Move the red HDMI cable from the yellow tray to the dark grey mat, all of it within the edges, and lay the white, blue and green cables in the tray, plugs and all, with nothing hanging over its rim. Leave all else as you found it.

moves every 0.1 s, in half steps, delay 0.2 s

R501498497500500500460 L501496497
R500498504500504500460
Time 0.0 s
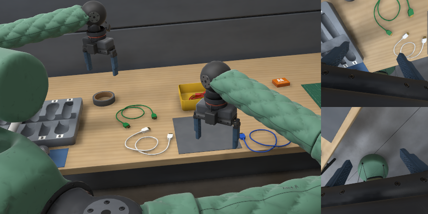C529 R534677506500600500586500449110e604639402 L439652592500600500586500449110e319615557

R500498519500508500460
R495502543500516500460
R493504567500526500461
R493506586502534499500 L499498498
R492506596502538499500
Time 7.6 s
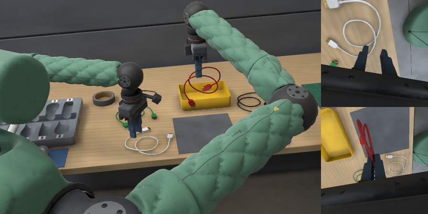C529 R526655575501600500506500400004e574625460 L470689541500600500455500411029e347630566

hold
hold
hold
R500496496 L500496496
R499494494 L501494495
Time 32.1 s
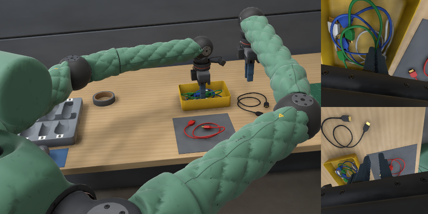C529 R572664584500600500507500400020e576629458 L533700617500600500507500400004e419636559

hold
hold
hold
hold
hold
hold
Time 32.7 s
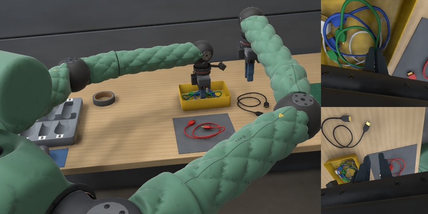C529 R572665584500600500507500400020e576629458 L533702615500600500507500400004e418637559

hold
L496496500500500500516
hold
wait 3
L498498497
L498490497
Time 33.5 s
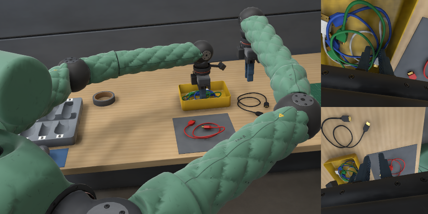C529 R572665584500600500507500400020e576629458 L533702615500600500507500400020e417637559

L496480498
L497458499
L497434499
L490416494e518470494
L476414491e500470500
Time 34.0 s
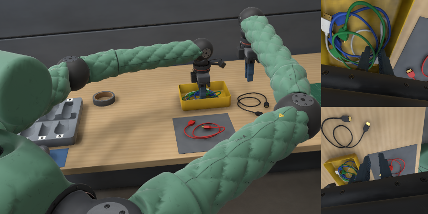C529 R572665584500600500507500400020e576629458 L532698615500600500507500400020e417635559

L456420489e476472507
L437436484e453484514
L423440483e436480517
L412444480
L413448479
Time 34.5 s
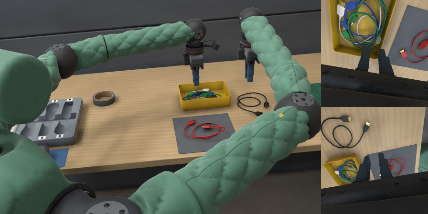C529 R572665584500600500507500400020e576628458 L524678613500600501507501400020e406625562

L423454481
L437464484
R499498498 L458474488
L477484493
hold
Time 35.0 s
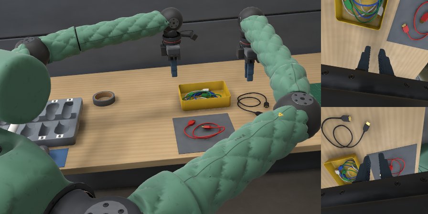C529 R572664584500600500507500400020e576628458 L504666608500600501507501400020e383619567

hold
hold
L498496497
hold
hold
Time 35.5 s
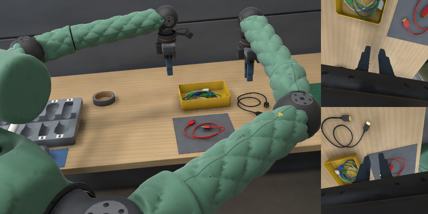C529 R572664585500600500507500400020e576628458 L501664608500600500507500400020e380619567

hold
hold
hold
hold
hold
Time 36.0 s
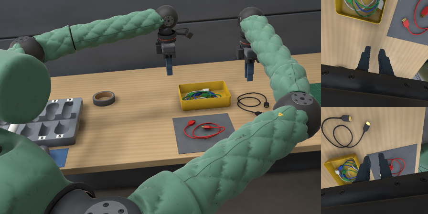C529 R572664584500600500507500400020e576628458 L501664607500600500507500400020e380619567

hold
hold
hold
hold
hold
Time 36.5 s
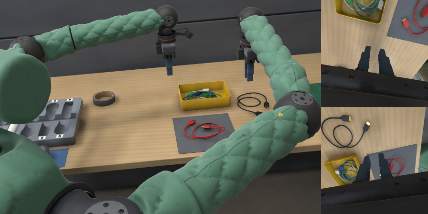C529 R572664584500600500507500400020e576628458 L501664607500600500507500400020e380619567

done
